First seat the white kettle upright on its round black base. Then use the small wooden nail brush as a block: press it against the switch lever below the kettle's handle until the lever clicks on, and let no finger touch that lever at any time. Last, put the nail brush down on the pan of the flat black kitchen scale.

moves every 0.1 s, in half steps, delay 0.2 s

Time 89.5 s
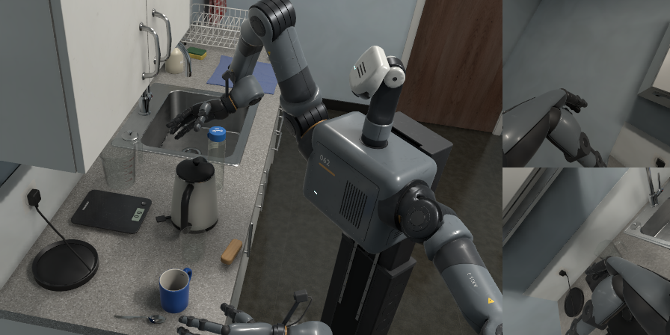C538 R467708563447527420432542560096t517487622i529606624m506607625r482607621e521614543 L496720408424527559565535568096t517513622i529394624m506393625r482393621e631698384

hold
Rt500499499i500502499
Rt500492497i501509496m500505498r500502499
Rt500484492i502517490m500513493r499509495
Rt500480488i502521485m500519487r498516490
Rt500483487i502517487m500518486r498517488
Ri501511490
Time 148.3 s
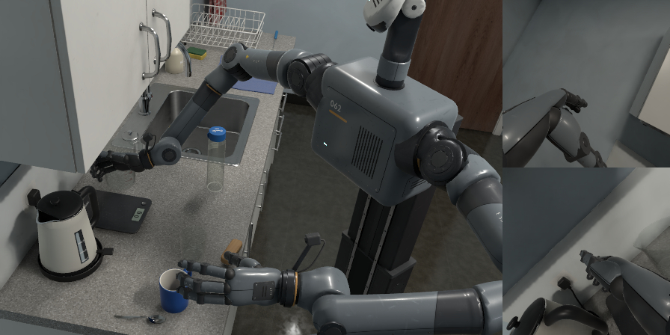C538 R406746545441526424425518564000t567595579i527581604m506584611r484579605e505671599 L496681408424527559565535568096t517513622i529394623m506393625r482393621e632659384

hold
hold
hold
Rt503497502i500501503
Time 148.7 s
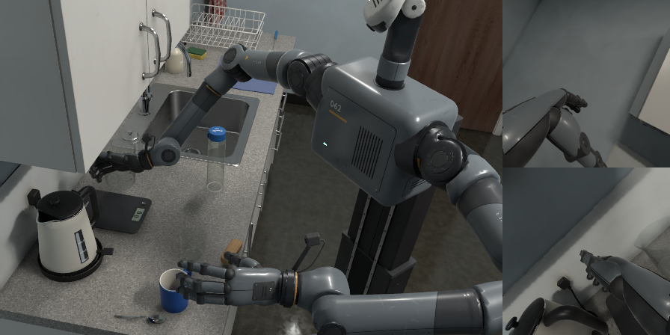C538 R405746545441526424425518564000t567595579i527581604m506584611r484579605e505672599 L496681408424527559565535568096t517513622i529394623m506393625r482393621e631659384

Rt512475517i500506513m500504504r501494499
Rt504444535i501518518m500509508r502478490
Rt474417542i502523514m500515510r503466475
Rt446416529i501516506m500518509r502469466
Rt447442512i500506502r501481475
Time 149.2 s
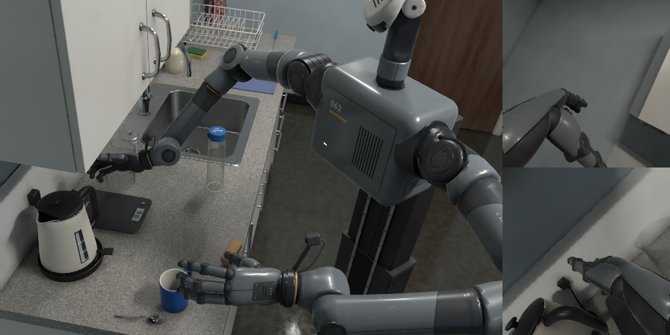C538 R405746545441526424425518564015t577562602i528594620m506591617r485566600e505672599 L496681408424527559565535568096t517513622i529394623m506393625r482393621e631659384

Rt466468499i500501501r500494486
Rt485487497m500502501r500499494
Rt494495498r500500496
Rt497501500i500499500m500499500
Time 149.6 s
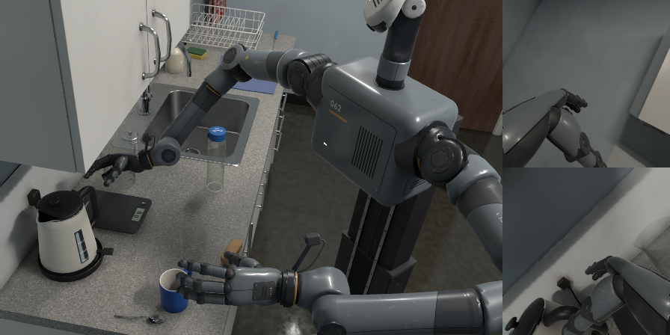C538 R405746545441526424425518564096t521490623i529607623m506607624r487541570e505672599 L496681408424527559565535568096t517513622i529394623m506393625r482393621e631659384

R508498502502498500500t499507502i499495501m500493500r500499499
R522496501508494498500t499513502i499490501m500488500
R544492502516490493500t500513501i499490500m500488500
R568488505522486491500m500488500
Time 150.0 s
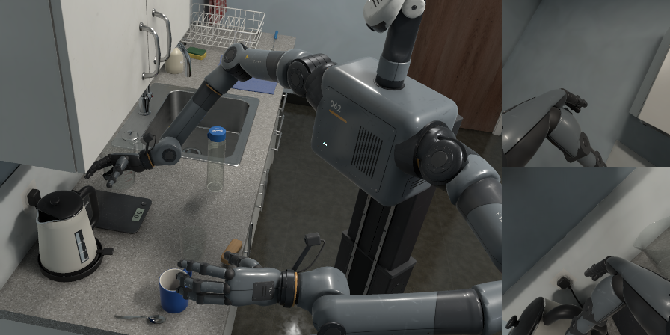C538 R406746545442527423425517563094t517491623i528599626m506603624r487540567e505671599 L496681408424527559565535568096t517513622i529394623m506393625r482393621e631659384

R588486503526482491500i499494499m500488500
R604488499529480488500i499493499m500495500
R610494490528482491500t499502498i500497500m500495500
R609504480522486495500i500496500m500497500
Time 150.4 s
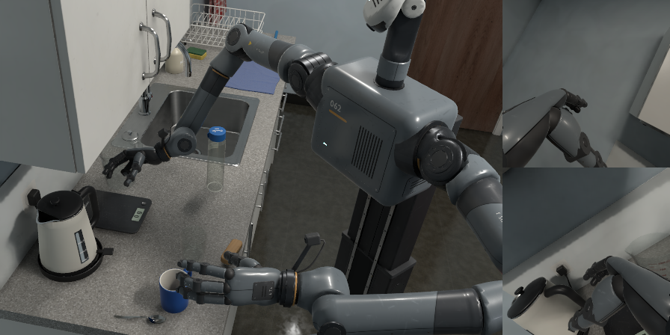C538 R423744546453545424419512557068t517504625i527589625m506588624r487540567e507658604 L496681408424527559565535567096t517513622i529394623m506393625r482393621e631659384

R609514470514490499500t500504500
R608522462506494504500t500504500
R608528460502498506500m500498500
R608528462502498506500t500512500i500495500m500494500r500500498
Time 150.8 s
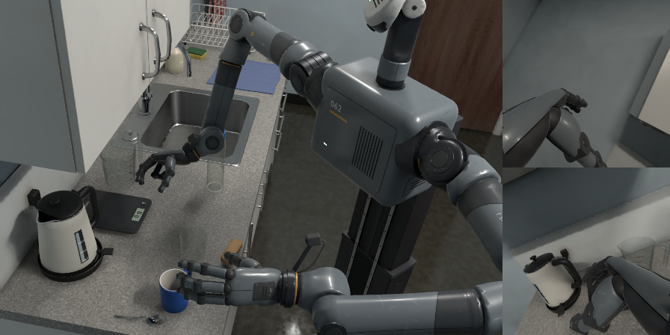C538 R447746541461557428415506552062t517506624i527584625m506584625r487540567e508646605 L496681408424527559565535568096t517513622i529394623m506393625r482393621e631659384

R608532466504496504500t500502500i500499500m500499500r500500499
R607536471504496502500i500501500m500502500r500500501
R605540475506494500500r500500501
R603544483508492498500m500502500
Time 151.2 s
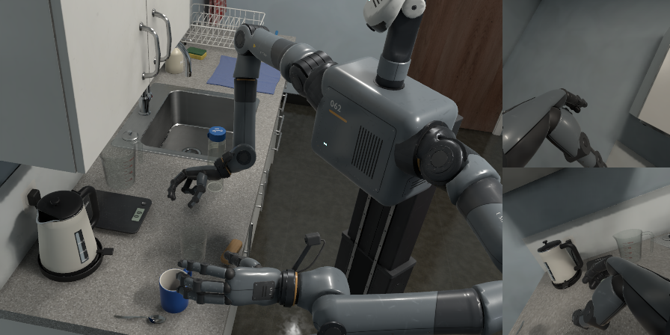C538 R471753534460558429413502550052t517513624i527582625m506581625r487540566e513657608 L496681408424527559565535567096t517513622i529394623m506393625r482393621e631659384

R602548489510490495500
R602550491512490495500
R596548493510492495500
R584542494508492496500e526542495
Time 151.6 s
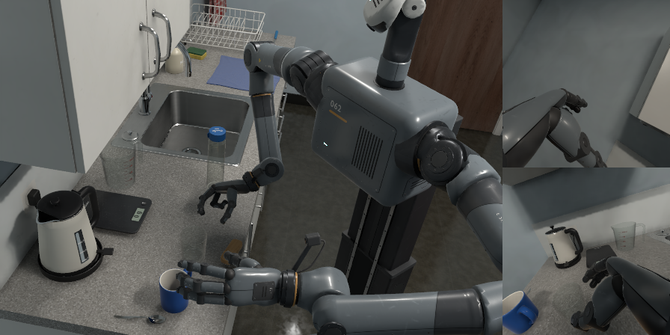C538 R494763530465564431411500545057t517510624i527584625m506584625r487540567e520671609 L496681408424527559565535567096t517513622i529394623m506393625r482393621e631659384

R564532495508494496500
R542520496506496496500
R524512499
hold
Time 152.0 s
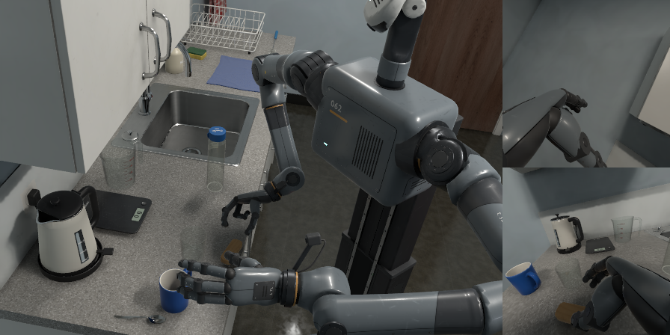C538 R511772529470569434409500541058t517510624i527584625m506584625r487540567e527680609 L496681408424527559565535567096t517513622i529394623m506393625r482393621e631659384

hold
hold
hold
R498506496t500501500
R494516492i500499500m500499500
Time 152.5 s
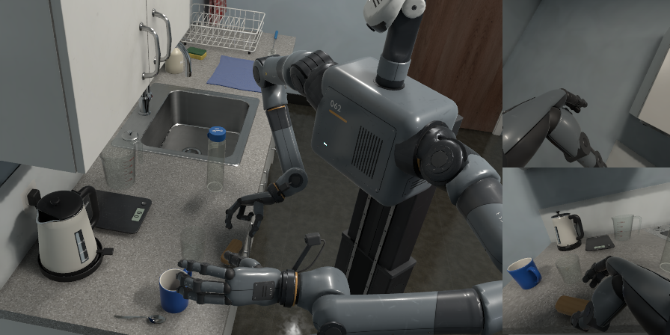C538 R513773529471570434408500540058t517510624i527584625m506584625r487540567e528682608 L496681408424527559565535568096t517513622i529394623m506393625r482393621e631659384

R490528491
R487536489t500502500i500498500m500497500
R487538487t500503500i500499500m500498500
R489536489500498500500t500511499i500495499m500495499r500500498
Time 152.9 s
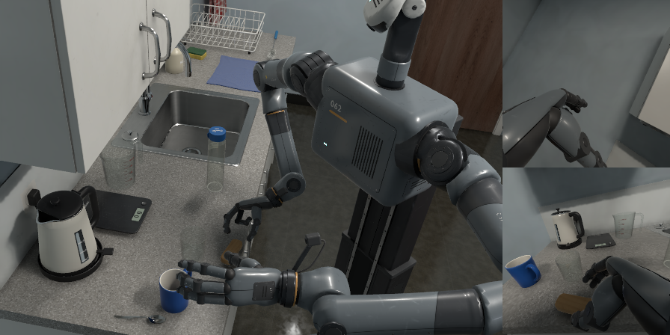C538 R511778527471570434408500540056t517511624i527583625m506583625r487540567e528684607 L496681408424527559565535568096t517513622i529394623m506393625r482393621e631659384

R494530492t500502500i500499500m500499500r500500499
R496526494t500499500i500499500r500500501
R500520496t500495500r500500501
R500512498
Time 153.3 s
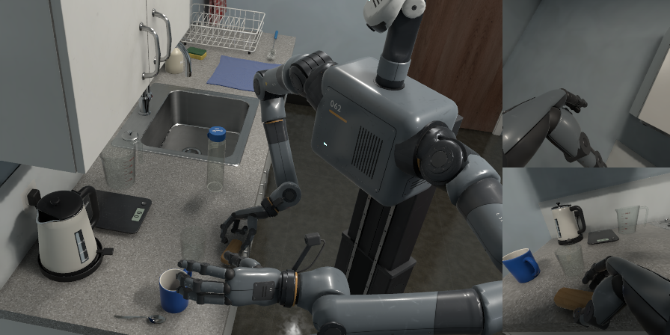C538 R509785525472569434408500539047t517517623i527580625m506580624r487540566e529690604 L496681408424527559565535568096t517513622i529394623m506393625r482393621e631659384

R500506498
hold
hold
Rt500503500i500497500m500497500
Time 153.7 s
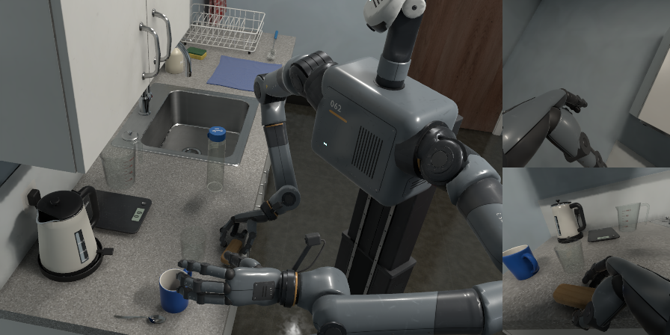C538 R509788524472569434408500539052t517513623i527581625m506581625r487540567e529693602 L496681408424527559565535568096t517513622i529394623m506393625r482393621e631659384

Rt500506500i500495500m500495500
Rm500495500
Rt500505500i500495500m500495500
Rt500504500i499495500m500495500
Ri500495500m500495500
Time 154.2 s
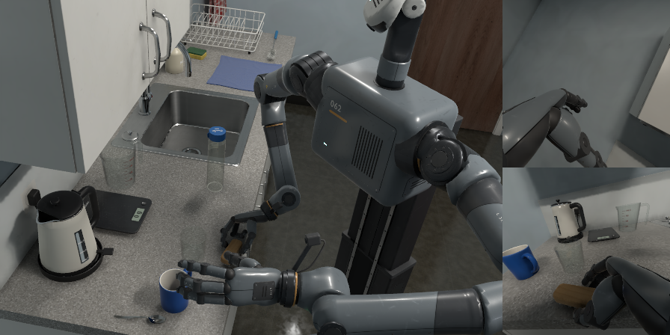C538 R509787524472569434408500539042t517518623i526577625m506576625r487540567e529693602 L496681408424527559565535568096t517513622i529394623m506393625r482393621e631659384

Rt500503500i499495500m500495500
Rt500503500i499494500m500495500
Rt500499500i499494500m500498500
Rt500507499i500497499m500497499
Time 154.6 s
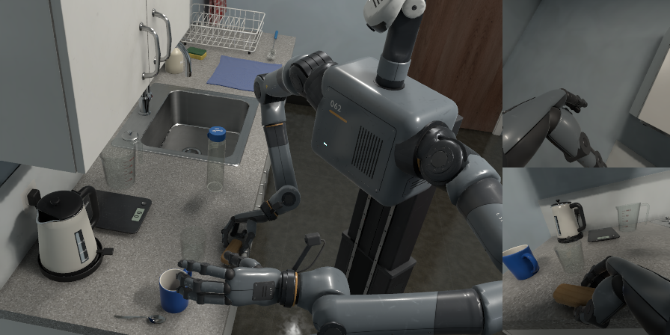C538 R509787524472569434408500539034t517520623i526571625m506570625r487540567e529693602 L496681408424527559565535568096t517513622i529394623m506393625r482393621e631659384

R500500500t502522495i499491497m500491497r500500497
Rt503536488i499485495m500486494
Rt504537486i499483494m500484493r500500497
Rt504537487i498480494m500482493r500500497
R500498500t505536487r500500497
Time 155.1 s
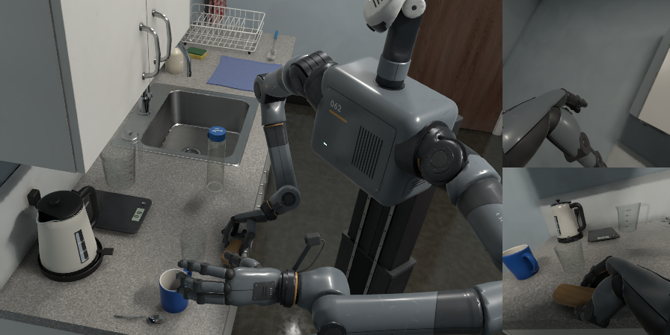C538 R509788524472569434408500539030t516522623i526569625m506569624r487540565e529693602 L496681408424527559565535568096t517513622i529394623m506393625r482393621e631659384

R500488500r500500497
R500474500r500500497
R500460500
R500450500r500501497
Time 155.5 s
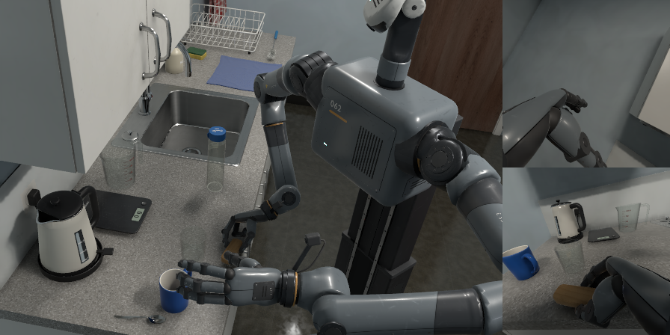C538 R509786524472569434408500539029t516523623i525569625m506569624r487540561e529692603 L496681408424527559565535568096t517513622i529394623m506393625r482393621e631659384

R500456500
R500468500
R500482500t506537486r500501499
hold
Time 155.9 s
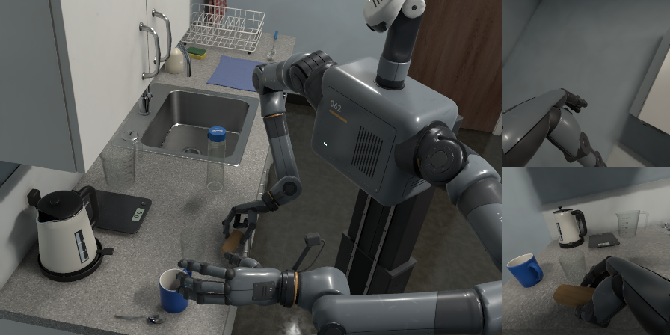C538 R509777524472570434408500539029t516523623i525568625m506569624r487541558e528686606 L496681408424527559565535568096t517513622i529394623m506393625r482393621e631659384

hold
hold
hold
R494490498496500502500
R486476497492498504500
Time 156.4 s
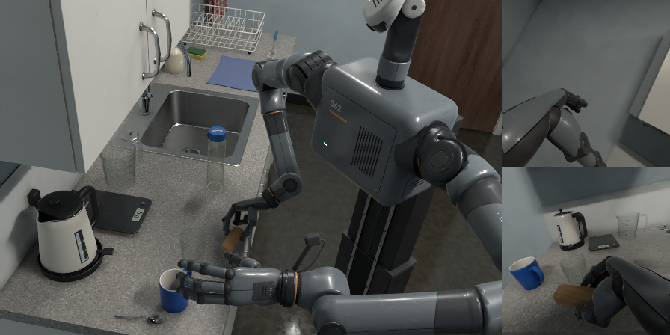C538 R509775524472570434408500539029t516523623i525569625m506569624r487542557e527684607 L496681408424527559565535568096t517513622i529394623m506393625r482393621e631659384

R472456495486496507500
R458442494483494511500
R442440493483496513500
R426446494487498513500
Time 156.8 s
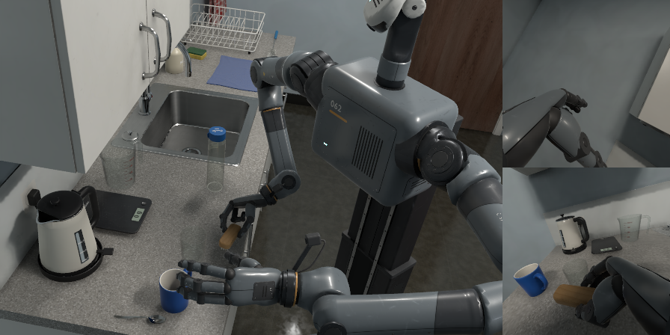C538 R506769524471565429407500538029t516523623i525569625m506569624r487542557e525681608 L496681408424527559565535568096t517513622i529394623m506393625r482393621e631659384

R410462495495502510500
R400482497501508510500
R394492499505512510500
R390498502509514510500
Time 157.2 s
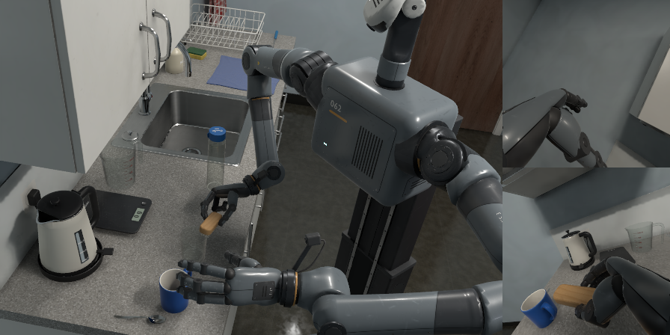C538 R490758522467555424407495537029t516523623i525569625m506569624r487542557e518672608 L496681408424527559565535568096t517513622i529394623m506393625r482393621e631659384

R388504504508514508500
R392510504506512502500
R392516506504512496500
R392524508502512492500
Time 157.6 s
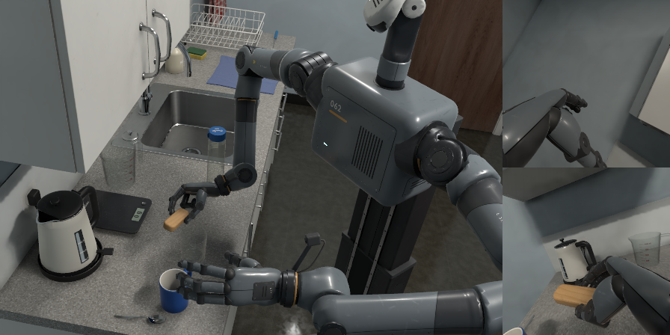C538 R465757522456556430412487545029t516523623i525569625m506569624r487542557e514674605 L496681408424527559565535568096t517513622i529394623m506393625r482393621e632659384

R398532507499512488500
R402534505497510486500
R416534498497508488500t507537486r500501499
R436534493499506490500
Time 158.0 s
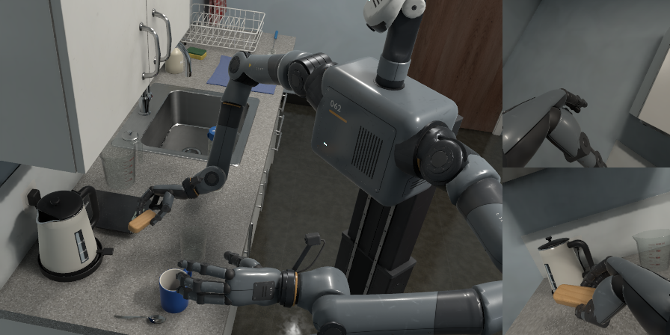C538 R441763524453559434415491552029t516523623i525569625m506569624r487542557e509678600 L496681408424527559565535568096t517513622i529394623m506393625r482393621e632659384

R459530486
R475524483 L502500500
R487518487
R495510490
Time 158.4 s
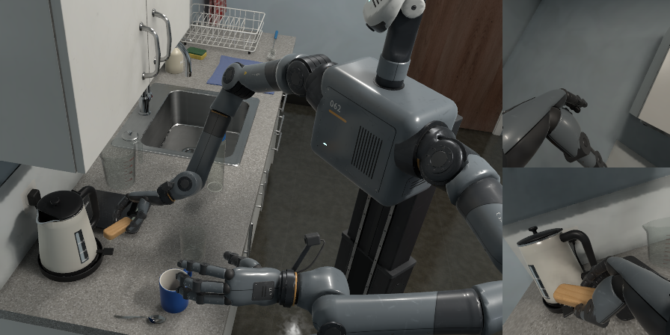C538 R426770522455561435417498556029t518523623i526569625m506568624r486543556e506685593 L496681408424527559565535568096t517513622i529394623m506393625r482393621e632659384

R500504496
hold
hold
hold
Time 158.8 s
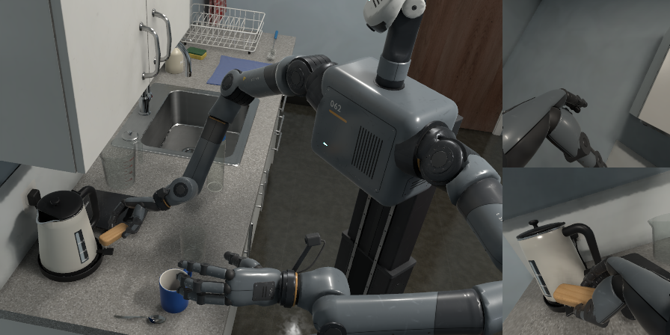C538 R424773520455561435417498556029t518523623i525569625m506568624r486543556e505688590 L496681408424527559565535568096t517513622i529394623m506393625r482393621e632659384

R502504500500500498500
R502508500500500496500
R504512498500500496500
R504516498498500496500
R504516500
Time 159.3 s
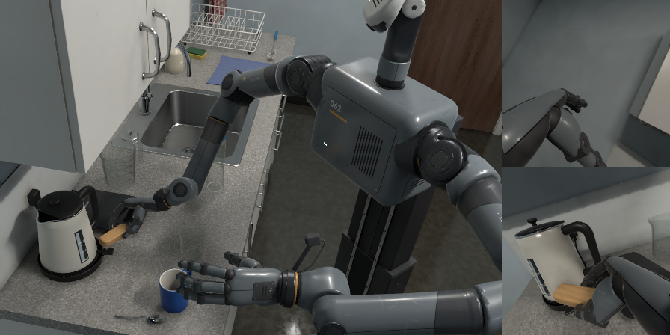C538 R424774520456562435417499556029t518523623i525569625m506568624r486543556e505688590 L496681408424527559565535568096t517513622i529394623m506393625r482393621e632659384

R502514502
R502514500
R500512500
R500510500t504537486
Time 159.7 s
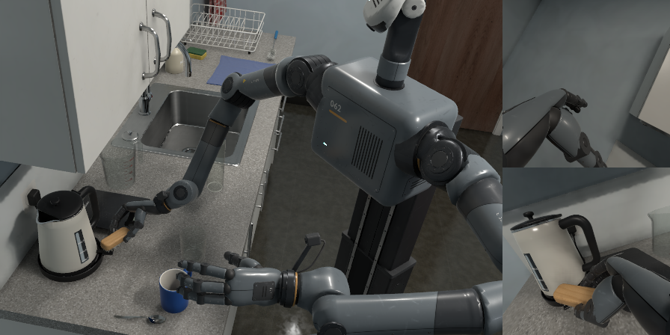C538 R425777519457562435417501556029t518523623i525569625m506568624r486543556e505690588 L496681408424527559565535568096t517513622i529394623m506393625r482393621e632659384

R500508500
hold
R500500500
hold
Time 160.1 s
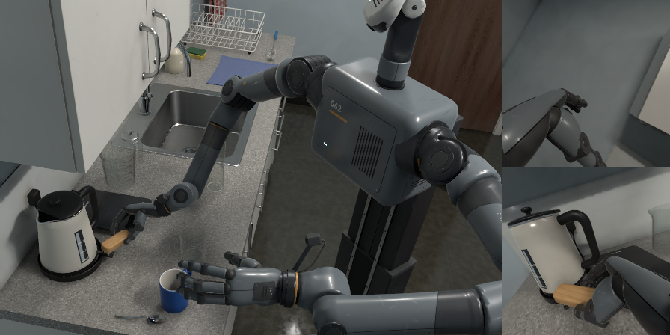C538 R425779519457562435417501556029t517523623i525569625m506568624r486543556e506691587 L496681408424527559565535568096t517513622i529394623m506393625r482393621e632659384

hold
R502494502
R504486506
R507474512
R509464518500502498500
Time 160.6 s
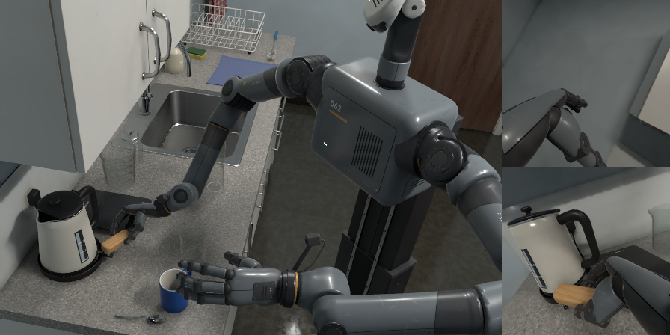C538 R425779519457562435417501556029t517523623i525569625m506568624r486543556e506691587 L496681408424527559565535568096t517513622i529394623m506393625r482393621e632659384

R514454531500506498500
R520448547498508498500
R521446563498512498500
R520446577498516496500
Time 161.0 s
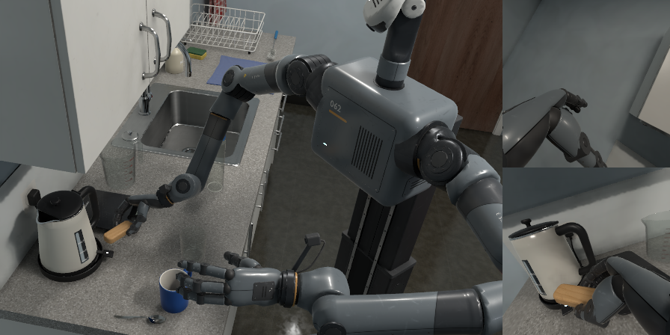C538 R427772524456563436418502558029t517523623i525569625m506568624r486543556e506684593 L496681408424527559565535568096t517513622i529394623m506393625r482393621e632659384

R508454584498516494500
R492466585500518494500
R476490577504520494500
R461516566508520496500
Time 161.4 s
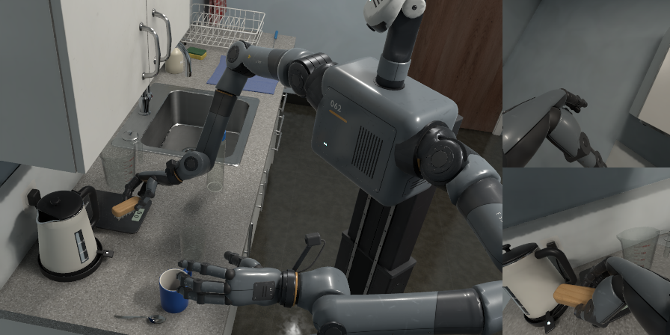C538 R431760540451563440425505566029t517523623i525569625m506568624r486543556e508668603 L496681408424527559565535567096t517513622i529394623m506393625r482393621e631659384

R453542552510522497500
R452562539508522500500
R459566524508518500500
R469560512506512500500
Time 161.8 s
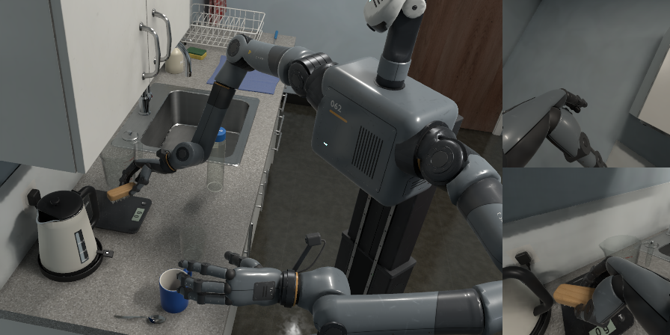C538 R423763556445568451436505577029t517523623i525569625m506568624r486543556e507667602 L496681408424527559565535568096t517513622i529394623m506393625r482393621e632659384

R476546501504508502500
R484532495
R492518494
R496510496
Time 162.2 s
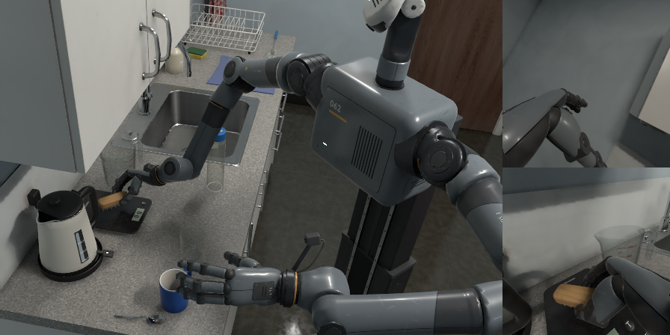C538 R415776559441569459444501583029t517523623i525569625m506568624r486543556e506681596 L496681408424527559565535568096t517513622i529394623m506393625r482393621e632659384

hold
R500502500
hold
hold
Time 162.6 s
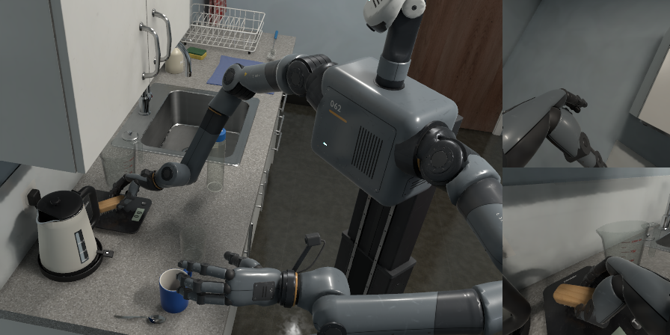C538 R414779558440569460445501583029t517523623i525569625m506568624r486543556e506685593 L496681408424527559565535568096t517513622i529394623m506393625r482393621e632659384

hold
R500504500
R500508500
R502510500
R502510500
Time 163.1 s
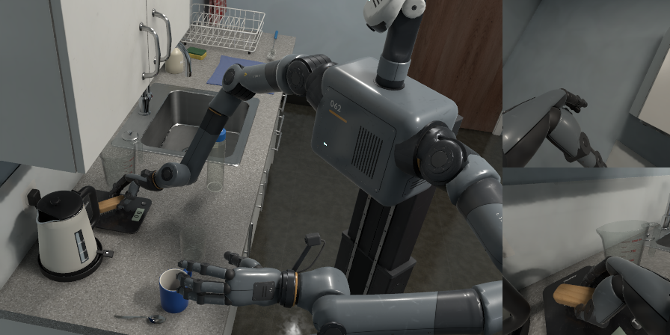C538 R413779558440569460445501583029t517523623i525569625m506568624r486543556e506685593 L496681408424527559565535568096t517513622i529394623m506393625r482393621e632659384

R500510500
R500506500
R500504500
R500504500
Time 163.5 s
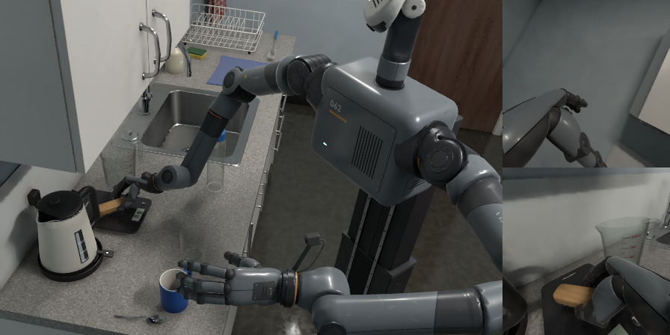C538 R414782558440569460445501583029t517523623i525569625m506568624r486543556e506687592 L496681408424527559565535567096t517513622i529394623m506393625r482393621e632659384

R500506500
R500500500
hold
hold
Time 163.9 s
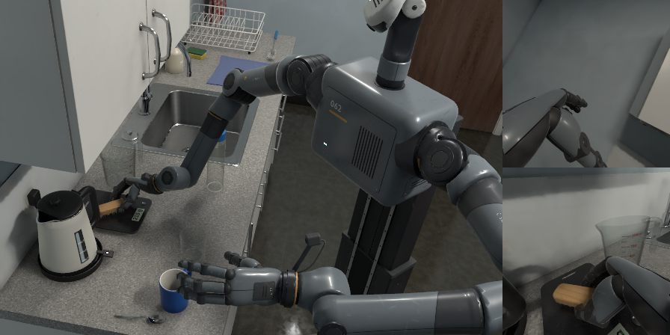C538 R413782558440569460445501583029t517523623i525569625m506568624r486543556e506688591 L496681408424527559565535568096t517513622i529394623m506393625r482393621e632659384

R500500500
hold
hold
Rt503532489i499484495m500486494
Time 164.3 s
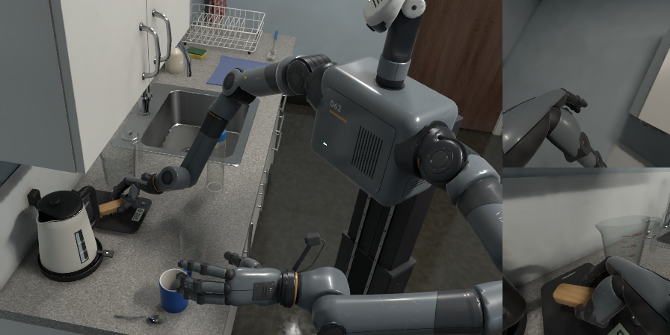C538 R414782558440569460445501583029t517523623i525569625m506568624r486543556e506687591 L496681408424527559565535568096t517513622i529394623m506393625r482393621e632659384

Rt501514497i500493498m500494498
Rt500499500i500501500m500501500
Rt500499500i500501500
Rt500498500i500502500m500501500
